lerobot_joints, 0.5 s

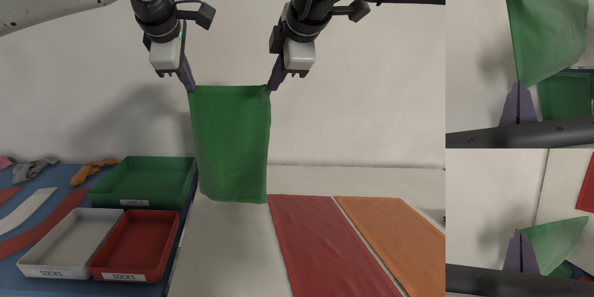R joints 138 22 -113 72 -83 66 -39, 663 -133 1263, 77 3 -64, -64 3 -76, 1. L joints 126 19 -94 68 85 -73 -43, 671 89 1264, 76 -10 -64, -64 2 -77, 2. Torso joints 316. Base. Head 0 26. Camera 162 0 1316, 90 0 -44, 0 -100 0
{"right_j1.pos": 138.1, "right_j2.pos": 21.6, "right_j3.pos": -112.8, "right_j4.pos": 72.1, "right_j5.pos": -83.1, "right_j6.pos": 66.0, "right_j7.pos": -39.0, "right_grip.pos": 1, "left_j1.pos": 126.4, "left_j2.pos": 19.4, "left_j3.pos": -93.7, "left_j4.pos": 67.7, "left_j5.pos": 85.0, "left_j6.pos": -73.3, "left_j7.pos": -42.6, "left_grip.pos": 2, "t1.pos": 315.7, "forward.pos": 0.0, "left.pos": 0.0, "turn_left.pos": 0.0, "pan.pos": 0.1, "tilt.pos": 25.8}

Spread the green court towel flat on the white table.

{"right_j1.pos": 135.4, "right_j2.pos": 19.9, "right_j3.pos": -113.4, "right_j4.pos": 69.1, "right_j5.pos": -86.2, "right_j6.pos": 61.6, "right_j7.pos": -38.7, "right_grip.pos": 1, "left_j1.pos": 124.4, "left_j2.pos": 17.2, "left_j3.pos": -95.3, "left_j4.pos": 63.6, "left_j5.pos": 82.7, "left_j6.pos": -67.6, "left_j7.pos": -44.4, "left_grip.pos": 1, "t1.pos": 315.5, "forward.pos": -0.2, "left.pos": 0.0, "turn_left.pos": 0.0, "pan.pos": 0.1, "tilt.pos": 25.8}
